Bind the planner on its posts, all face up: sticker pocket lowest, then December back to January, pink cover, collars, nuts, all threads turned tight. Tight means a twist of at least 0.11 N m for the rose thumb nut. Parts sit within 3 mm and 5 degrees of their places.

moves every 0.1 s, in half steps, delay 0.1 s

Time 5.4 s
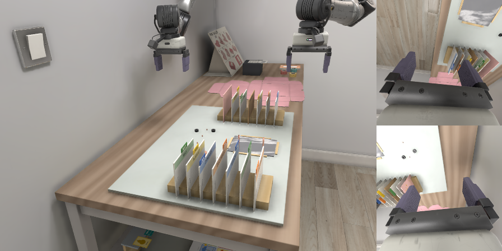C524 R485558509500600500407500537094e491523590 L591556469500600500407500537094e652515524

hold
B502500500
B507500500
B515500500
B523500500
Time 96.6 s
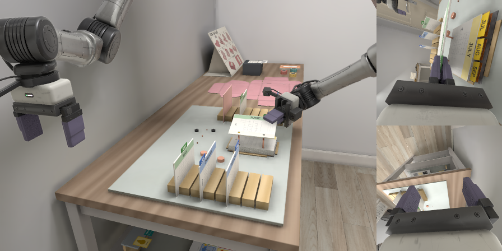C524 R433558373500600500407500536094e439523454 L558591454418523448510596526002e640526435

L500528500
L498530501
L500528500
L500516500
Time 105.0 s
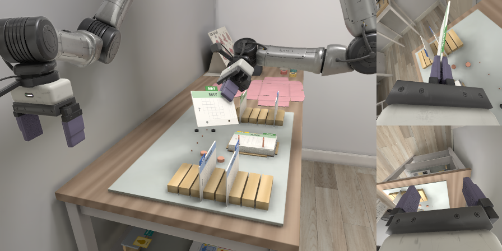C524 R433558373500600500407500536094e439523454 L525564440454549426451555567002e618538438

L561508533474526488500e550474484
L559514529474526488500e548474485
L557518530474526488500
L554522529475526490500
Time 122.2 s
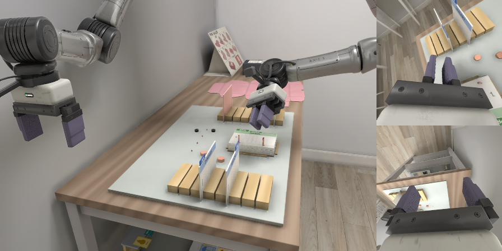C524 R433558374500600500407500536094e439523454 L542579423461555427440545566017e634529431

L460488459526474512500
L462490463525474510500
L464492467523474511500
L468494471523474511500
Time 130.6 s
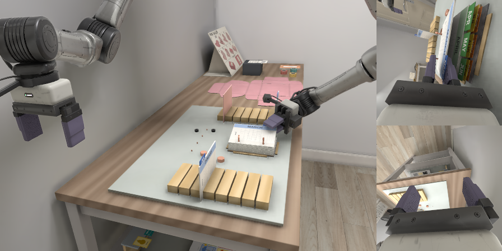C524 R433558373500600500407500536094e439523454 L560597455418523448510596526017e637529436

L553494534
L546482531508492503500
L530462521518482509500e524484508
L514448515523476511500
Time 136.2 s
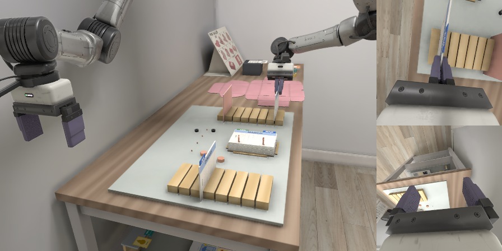C524 R433558373500600500407500536094e439523454 L585587514479581445408503539002e646521482

L494486487475526490500e491510495
L490492480475526490500
L489494472474526488500
L488494466474526488500
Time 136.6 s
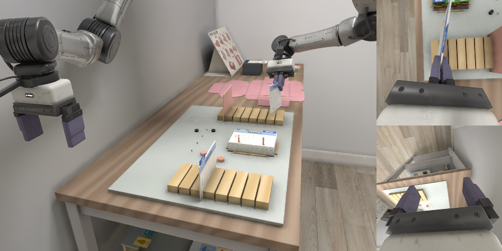C524 R433558374500600500407500536094e439523454 L583582511473572436417517553002e646522482

L484496459474526488500
L482494451474526488500
L481494447475526490500
L480496445475526490500e500510455
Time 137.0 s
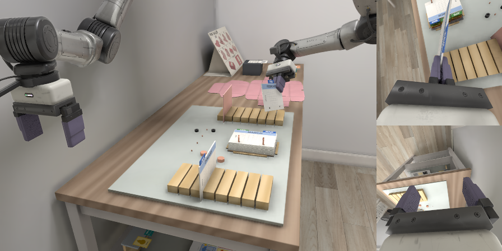C524 R433558374500600500407500536094e439523454 L580581502466561428431536563002e645524477

L478498442475526490500
L476498438474526488500
L476498438474526488500
L476498438475526490500
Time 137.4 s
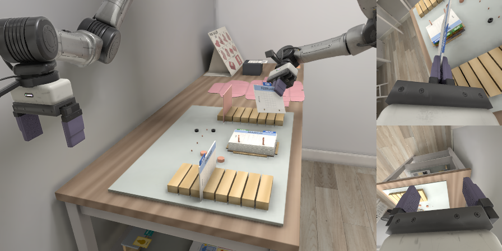C524 R433558373500600500407500536094e439523454 L575580489456550426448554567002e646526467

L475500436477526489500
L474502437474526488500e498500445
L475504439474526488500e498500445
L475504441475526490500e499498447
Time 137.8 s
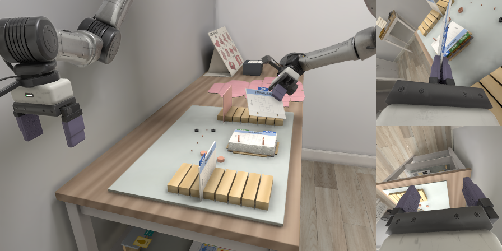C524 R433558373500600500407500536094e439523454 L570580476445540427467570563002e646526456

L477504444475526490500
L478506451476526487500
L477508453476526487500
L480510459475526490500
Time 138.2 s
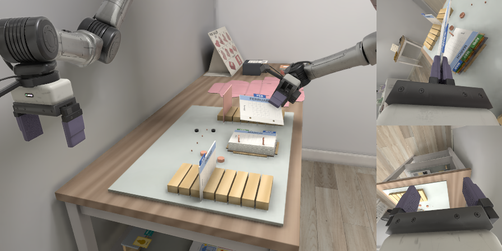C524 R433558373500600500407500536094e439523454 L564582463433532432486583553002e645525446

L482512464475526490500
L482512473474526488500
L484514481477524489500
L489516487482520491500
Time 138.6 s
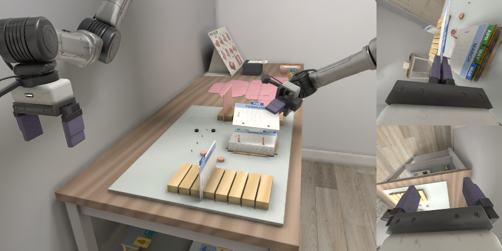C524 R433558373500600500407500536094e439523454 L560584455423525441502593537002e644524438

L494518492488514493500
L496524497494508496500
L498526501
L498516501
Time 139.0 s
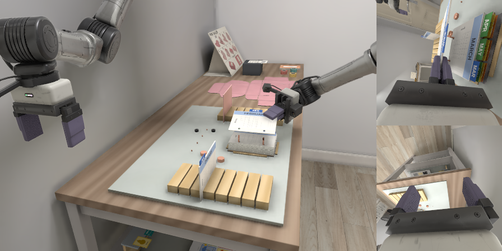C524 R433558373500600500407500536094e439523454 L558588453418524448511596527002e642525435

L500506500
hold
hold
L500506500498500501500
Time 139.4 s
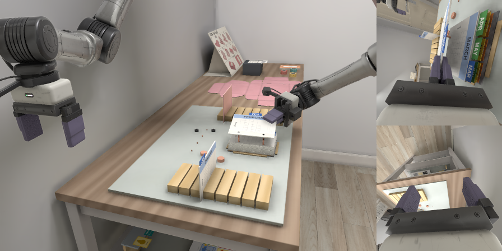C524 R433558373500600500407500536094e439523454 L558590454418524448511596527002e641526436

L502512499
L502516499e487508497
L500518500
L498520501
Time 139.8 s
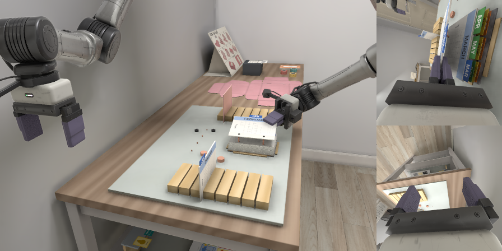C524 R433558374500600500407500536094e439523454 L558593454418523448510596526002e640527436

L501520502
L500512500
hold
hold
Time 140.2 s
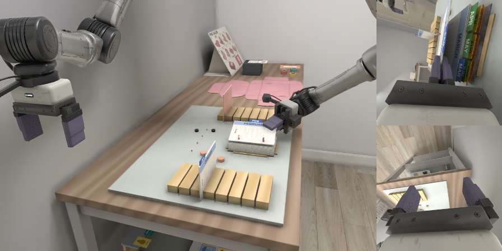C524 R433558373500600500407500536094e439523454 L558596454418523448510596526002e638529437

hold
L500500500500500500515
hold
hold
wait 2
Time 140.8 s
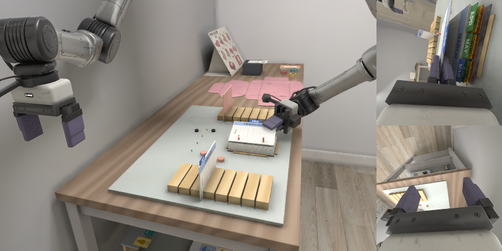C524 R433558373500600500407500536094e439523454 L558596454418523448510596526010e637529437

hold
L510500506
L526500516
L541498524503498501500
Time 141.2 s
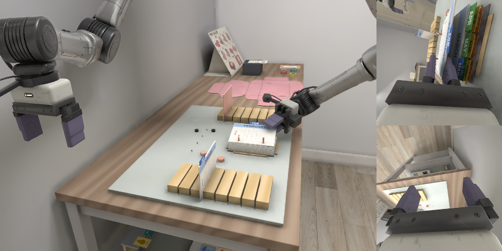C524 R433558373500600500407500536094e439523454 L560596455418523448510596526017e638528437

L545496527505494502500
L532492520512488505500
L511484504518480509500
L495480489523476511500
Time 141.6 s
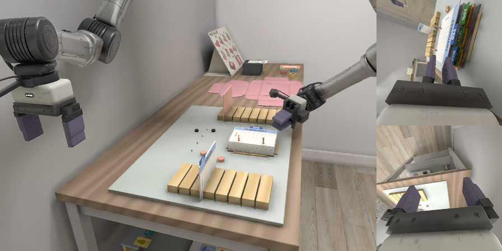C524 R433558374500600500407500536094e439523454 L567595459421524444505594533017e642527440

L484480481525474510500
L477478476525474510500
L469478473526474512500
L464480467526474512500
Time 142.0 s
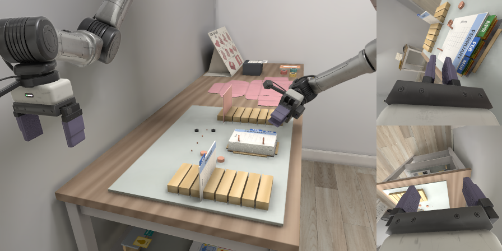C524 R433558374500600500407500536094e439523454 L563590455431530434490586550017e643526441

L457480463524474513500e485508492
L451478459524474513500e480512490
L448478457525474510500
L447480455525474510500
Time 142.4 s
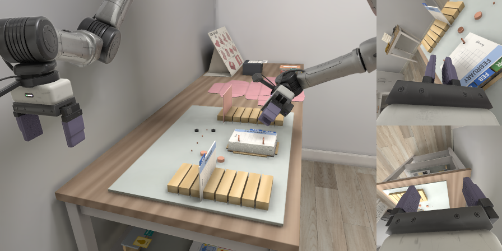C524 R433558373500600500407500536094e439523454 L553586446442538428471573562017e640528440

L444482454524474513500
L441482453524474513500
L441482453525474510500e460520491
L441482453525474510500e456520488
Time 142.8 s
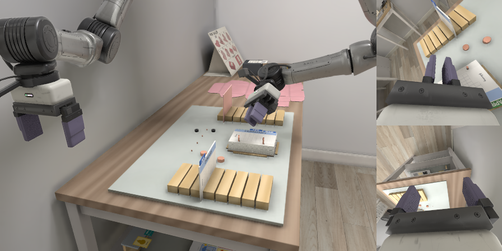C524 R433558373500600500407500536094e439523454 L541582436453547425453558567017e634531440

L440484451525474510500e454522492
L442486455526474512500e453522494
L445486456524474513500
L448488458523474511500
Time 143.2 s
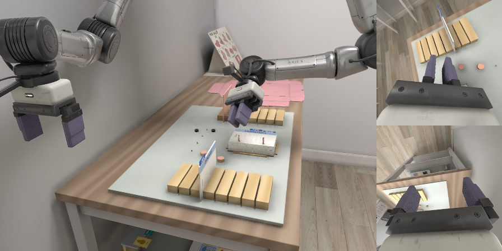C524 R433558374500600500407500536094e439523454 L528578426463558428435540565017e624536438

L450490462525474510500
L455492467526474512500
L461494470524474513500
L465496475524476513500e457510499
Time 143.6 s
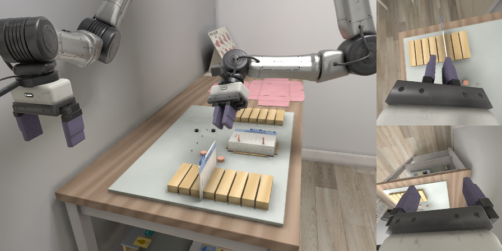C524 R433558373500600500407500536094e439523454 L519576419471568432422525558017e613540439

L472498480525476510500e462508499
L481500485522476509500
L488502493520478510500
L492504497517484507500
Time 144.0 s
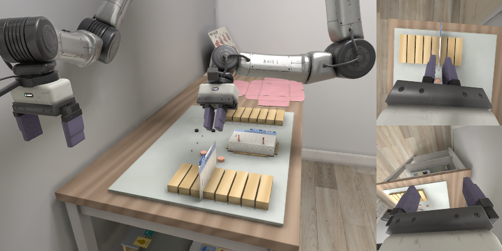C524 R433558373500600500407500536094e439523454 L512576414478578442410506543017e605542439

L496502497511490504500
L499500498506494504500
hold
hold
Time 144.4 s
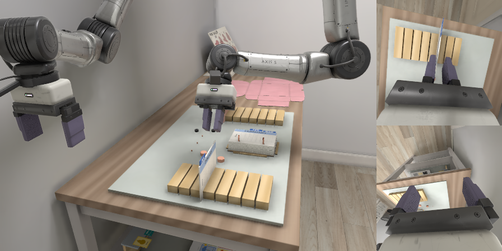C524 R433558373500600500407500536094e439523454 L511576414479582447407500537017e603543441

L500520500
L500542500
L500560500
L500566500e495500503
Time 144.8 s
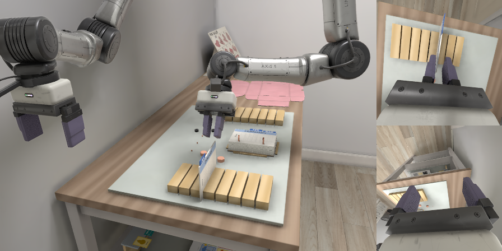C524 R433558373500600500407500536094e439523454 L511582414479582446407500537017e603543442

L500554500e495500498
L500536500
L501518502500500500500
hold
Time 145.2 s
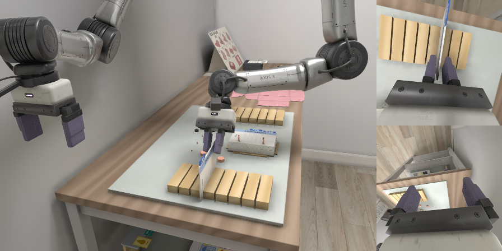C524 R433558373500600500407500536094e439523454 L511593414479582446407500537017e602543443

hold
L500500500500500500482
hold
hold
hold
